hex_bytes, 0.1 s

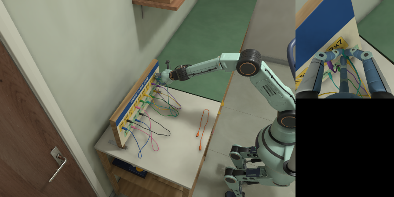R 9 1012 1108, -57 62 54, 74 67 2, 10, tips 0 -16 147, 10 1 143, -12 3 145. Base. Camera 1198, -4 73 68, 100 6 0

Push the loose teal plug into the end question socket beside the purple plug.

800800800800800800FFF800800800800800800800800800800800800
